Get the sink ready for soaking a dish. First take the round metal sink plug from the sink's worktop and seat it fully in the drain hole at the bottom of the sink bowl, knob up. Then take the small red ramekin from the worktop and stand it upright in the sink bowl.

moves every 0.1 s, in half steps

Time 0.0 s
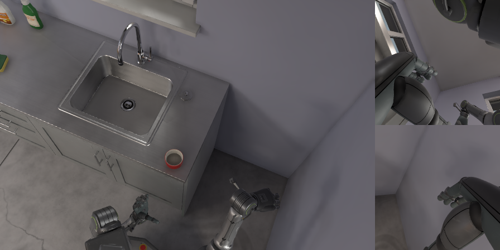C563 R582872348500600500593500536114t518487647i525624648m505625649r485625645l467623622e528881290 L465956358562431463549571450114t518513647i525376648m505376649r485375645l467377622e384999331

R498498497 L499498498
R498496497 L499496498
R498492497e500494500 L499492498e501494502
R498484497e500488500 L499484498e501486502
R498476497e503480501 L499476498e500476500
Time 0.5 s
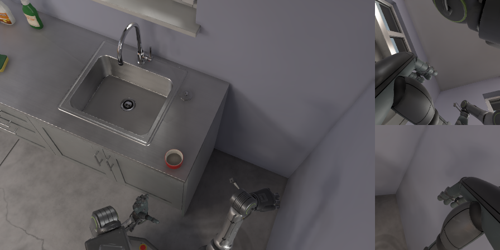C563 R582871348500600500593500536114t518487647i525624648m505625649r485625645l467623622e528880289 L465955358562431463549571449114t518513647i525376648m505376649r485375645l467377622e384999331

R499468498e503470501 L499468498e500468500
R499460498e501462502 L499460498e500460500
R499452498e500454500 L499454498e500454500
R498444497e497444499 L499446498e504450502
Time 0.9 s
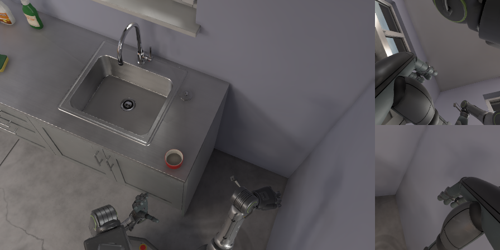C563 R582865348500600500593500536114t518487647i525624648m505625649r485625645l467623622e528874290 L465949358562431463549571449114t518513647i525376648m505376649r485375645l467377622e384999331

R498436497e489432497 L499438498e505448504
R498430497e479420497 L499430498e507448507
R498434497e482424497 L498432497e506448506
R498440497e494438499 L498440497e504446502
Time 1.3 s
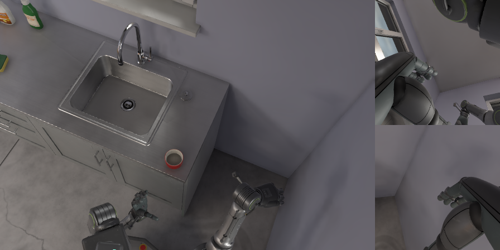C563 R582854348500600500593500536114t518487647i525624648m505625649r485625645l467623622e525861289 L465938358562431463549571450114t518513647i525376648m505376649r485375645l467377622e384999332

R498446497e503450501 L501446497e502446499
R500448496e506452501 L501448497e502446499
R500446496e503448501 L499446498e503448501
R498444497e497444499 L499444498e501448502
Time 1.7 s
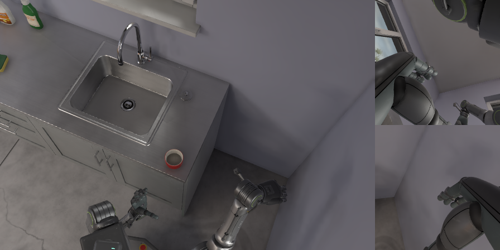C563 R582846348500600500593500536114t518487647i525624648m505625649r485625645l467623622e526852289 L465930358562431463549571450114t518513647i525376648m505376649r485375645l467377622e384999332

R498444497e500448500 L499446498e501448502
R498444497e498446501 L499446498e503448501
R498448497e503450501 L499448498e500448500
R498448497e503450501 L498448497e500448500
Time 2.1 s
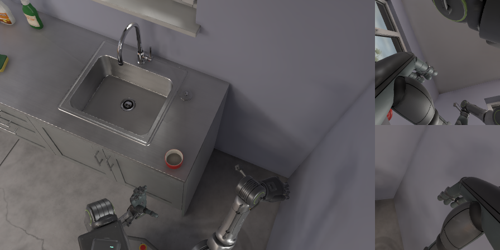C563 R582836348500600500593500536114t518487647i525624648m505625649r485625645l467623622e525843289 L465920358562431463549571450114t518513647i525376648m505376649r485375645l467377622e384999332

R498446497e497446499 L498444497e503448501
R498446497e500446500 L498444497e503448501
R498446497e500446500 L499446498e503448501
R498446497e503450501 L499448498e501448502
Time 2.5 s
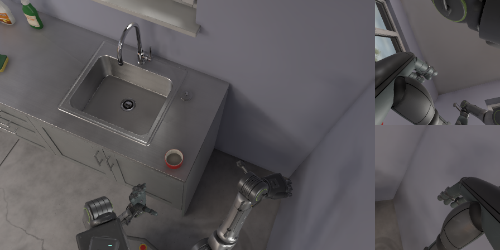C563 R582827348500600500593500536114t518487647i525624648m505625649r485625645l467623622e525834289 L465911358562431463549571450114t518513647i525376648m505376649r485375645l467377622e384999332

R498444497e497444499 L499444498e502448503
R498444497e500446500 L499444498e503446501
R498446497e503450501 L498446497e503446501
R498444497e500446500 L498444497e503448501
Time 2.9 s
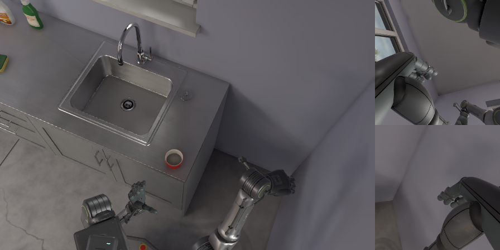C563 R582818348500600500593500536114t518487647i525624648m505625649r485625645l467623622e525825289 L465902358562431463549571450114t518513647i525376648m505376649r485375645l467377622e384998332

R500446496e500448500 L501446497e503448501
R498446497e502448499 L499446498e503448501
R497444495e500446500 L499446498e503448501
R498444497e497444499 L498442497e504448502
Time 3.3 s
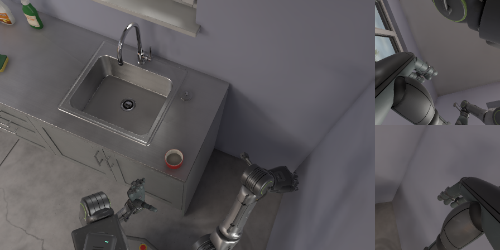C563 R582809348500600500593500536114t518487647i525624648m505625649r485625645l467623622e526816289 L465893358562431463549571449114t518513647i525376648m505376649r485375645l467377622e384989332

R498444497e500448500 L498444497e503446501
R498446497e503448501 L498444497e501446502
R498446497e503450501 L499446498e501446502
R498444497e497442499 L501444497e504446502
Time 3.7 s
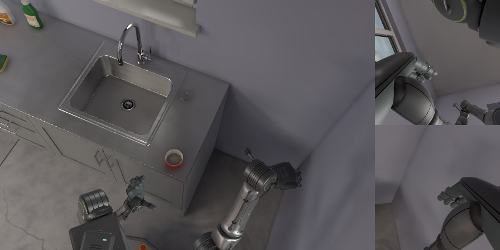C563 R582800348500600500593500536114t518487647i525624648m505625649r485625645l467623622e526807289 L465884358562431463549571450114t518513647i525376648m505376649r485375645l467377622e384980332

R497444495e500444500 L499444498e503448501
R497442495e497442499 L498444497e504448502
R499444494e499444498 L498444497e504448502
R500446496e500446500 L498446497e503448501
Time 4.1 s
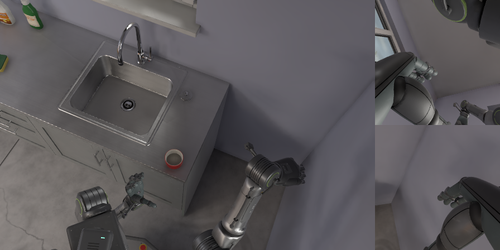C563 R582790348500600500593500536114t518487647i525624648m505625649r485625645l467623622e525797289 L465874358562431463549571450114t518513647i525376648m505376649r485375645l467377622e384971332

R498448497e503452501 L498448497e503448501
R498448497e501450502 L499446498e503448501
R498448497e503450501 L499446498e503448501
R497446495e503450501 L499448498e503448501
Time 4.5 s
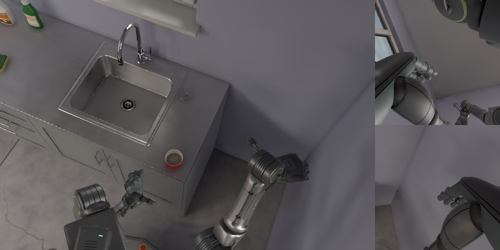C563 R582783348500600500593500536114t518487647i525624648m505625649r485625645l467623622e526789289 L465867358562431463549571449114t518513647i525376648m505376649r485375645l467377622e384962332

R497450495e510460501 L498452497e499446498
R497458495e521472503 L498458497e497446495
R498466497e517478504 L500464496e498456497
R500476496e508480502 L501474497e502470499
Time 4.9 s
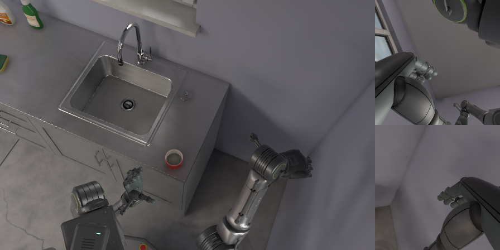C563 R582775348500600500593500536114t518487647i525624648m505625649r485625645l467623622e528783290 L465859358562431463549571450114t518513647i525376648m505376649r485375645l467377622e384953331

R498482497e500482500 L501482497e504484502
hold
hold
hold
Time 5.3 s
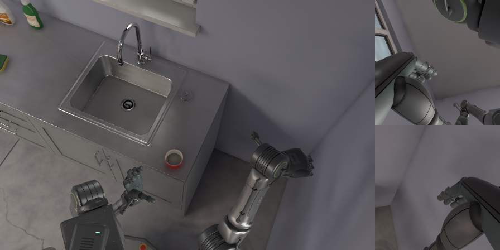C563 R582772348500600500593500536114t518487647i525624648m505625649r485625645l467623622e528781290 L465856358562431463549571450114t518513647i525376648m505376649r485375645l467377622e384951331

L498498497
hold
hold
L498496497
R498492497e500492500 L499490498e503496505
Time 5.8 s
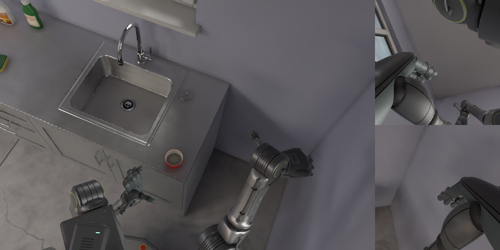C563 R582772348500600500593500536114t518487647i525624648m505625649r485625645l467623622e528781290 L465856358562431463549571449114t518513647i525376648m505376649r485375645l467377622e383951331

R500482496e500482500 L499480498e503486505
R498468497e500470500 L499468498e502472503
R497454495e500458500 L498456497e503458501
R497444495e494442499 L498444497e504450502
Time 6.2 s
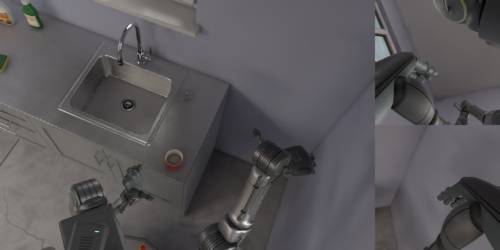C563 R582767348500600500593500536114t518487647i525624648m505625649r485625645l467623622e528776290 L465851358562431463549571449114t518513647i525376648m505376649r485375645l467377622e384947331

R497434495e482424497 L498434497e507448507
R497434495e482424497 L498434497e507450507
R497438495e487432499 L498438497e506450506
R498444497e497442499 L498444497e504448502
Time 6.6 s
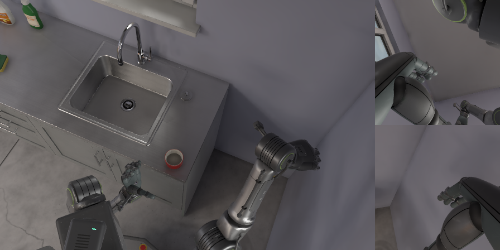C563 R582756348500600500593500536114t518487647i525624648m505625649r485625645l467623622e526764289 L465840358562431463549571450114t518513647i525376648m505376649r485375645l467377622e384938332

R500444496e500446500 L501446497e503448501
R500444496e500444500 L501444497e503446501
R497442495e500444500 L498442497e503446501
R497442495e497442499 L498442497e504446502
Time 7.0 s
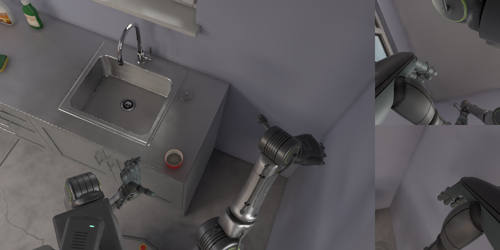C563 R582747348500600500593500536114t518487647i525624648m505625649r485625645l467623622e525755289 L465831358562431463549571450114t518513647i525376648m505376649r485375645l467377622e384928332

R497444495e503448501 L498446497e503446501
R497446495e503448501 L498446497e503446501
R498446497e502448499 L498446497e503448501
R498446497e498446501 L500444496e504448502
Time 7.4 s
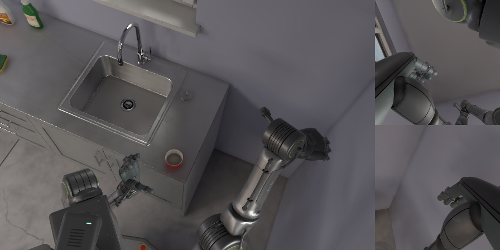C563 R582738348500600500593500536114t518487647i525624648m505625649r485625645l467623622e526746289 L465822358562431463549571450114t518513647i525376648m505376649r485375645l467377622e384919332

R497446495e500446500 L498444497e504448502
R497444495e497444499 L498444497e505448504
R497444495e497444499 L498444497e504448502
R497444495e500446500 L498446497e504448502
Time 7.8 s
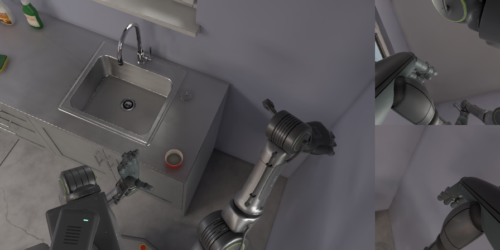C563 R582729348500600500593500536114t518487647i525624648m505625649r485625645l467623622e525736289 L465814358562431463549571450114t518513647i525376648m505376649r485375645l467377622e384910332

R497446495e500446500 L498446497e504448502
R499448494e503450501 L498448497e503448501
R499452494e508458502 L500450496e502448499
R497460495e521474503 L500460496e498446497
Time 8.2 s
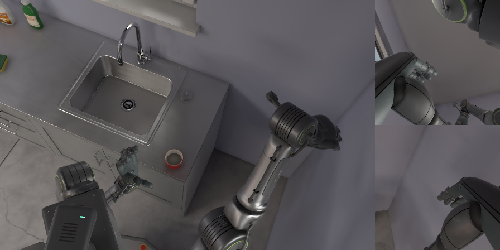C563 R582720348500600500593500536114t518487647i525624648m505625649r485625645l467623622e526728289 L465804358562431463549571450114t518513647i525376648m505376649r485375645l467377622e384901332

R497472495e518484503 L498470497e498460497
Re511492503
hold
hold
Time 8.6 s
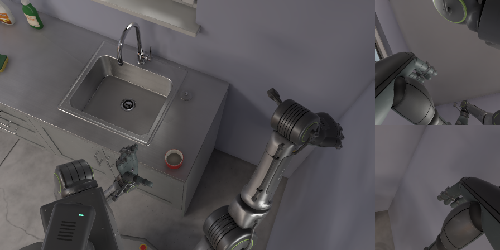C563 R582718348500600500593500536114t518487647i525624648m505625649r485625645l467623622e529726290 L465802358562431463549571450114t518513647i525376648m505376649r485375645l467377622e383896331

R497496495
R497496495
hold
L500498496
hold
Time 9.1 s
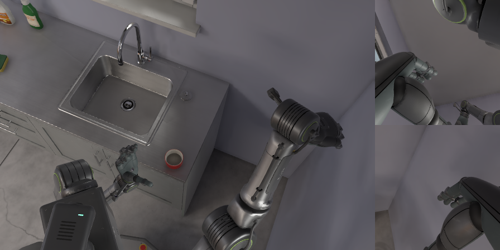C563 R582717348500600500593500536114t518487647i525624648m505625649r485625645l467623622e528726290 L465801358562431463549571450114t518513647i525376648m505376649r485375645l467377622e383896331

Li501500500r500510501l500502501
Li502500500m501500500r500544495l502524508
Li503500500m502500500r502573464l506560497
Lm502500500r503561440l508572465
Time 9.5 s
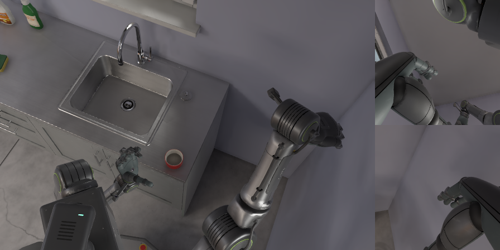C563 R582717348500600500593500536114t518487647i525624648m505625649r485625645l467623622e528726290 L465801358562431463549571449114t518513647i527376648m505376649r485406643l468393629e383896331

Lm502500500r502529444l506547443
Ll502515457
Lr501500491
Lr501500497l501500496
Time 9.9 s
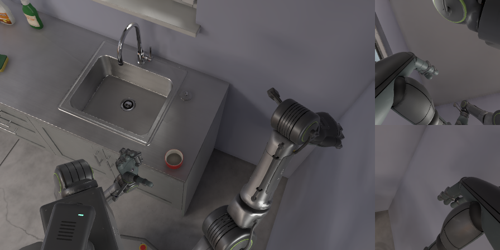C563 R582717348500600500593500536114t518487647i525624648m505625649r485625645l467623622e528726290 L465801358562431463549571449114t518513647i528376648m508376649r488453581l474454576e383896331

L504502500500500504500t500497501i500506501m500503500l501499496
L516510507499502510500t500493501i500509501m500507500
L531524516498504520500t500490501i500511500m500510500l500499498
L545538526495506529500t500490500i500510500m500511500
